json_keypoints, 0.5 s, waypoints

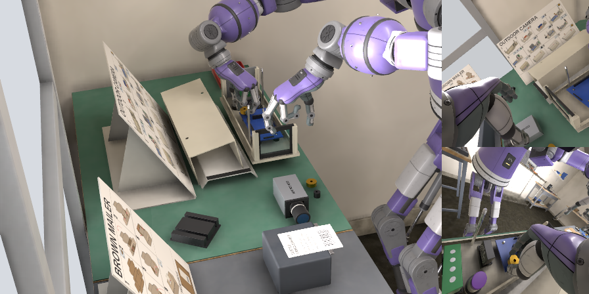R 506 -140 39, 0 0 -100, -66 75 0, 17, tips 15 30 124, 24 61 125, 6 63 125, -10 43 56. L 474 156 146, 0 0 -100, -100 1 0, 75, tips 15 -2 125, 24 -92 126, 6 -92 125, -10 -40 66. Base. Camera 907 1471 959, -17 -83 -53, -97 24 -6
{"right": {"points": [506.3, -139.5, 159.3, 518.2, -153.9, 39.3, 493.7, -126.0, 39.3], "thumb": [15.5, 29.9, 124.2], "index": [23.9, 61.0, 125.5], "middle": [6.0, 62.9, 125.1], "ring": [-10.1, 42.9, 55.7]}, "left": {"points": [473.4, 155.4, 266.2, 426.4, 156.3, 146.1, 521.0, 155.4, 146.4], "thumb": [14.7, -2.1, 124.7], "index": [23.7, -91.8, 125.6], "middle": [6.5, -91.6, 125.4], "ring": [-9.8, -40.2, 65.7]}, "base": [0.0, 0.0, 0.000]}

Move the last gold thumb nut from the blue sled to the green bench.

{"right": {"points": [506.8, -139.0, 170.5, 513.7, -147.7, 50.5, 499.2, -131.1, 50.5], "thumb": [14.9, 42.5, 120.6], "index": [22.9, 54.1, 123.4], "middle": [5.8, 56.8, 122.7], "ring": [-10.1, 43.4, 55.8]}, "left": {"points": [473.4, 155.6, 266.0, 426.2, 156.6, 145.9, 521.3, 155.7, 146.1], "thumb": [14.8, -1.9, 124.7], "index": [23.7, -92.2, 125.6], "middle": [6.4, -91.8, 125.4], "ring": [-9.7, -40.2, 65.8]}, "base": [0.0, -0.2, 0.000]}
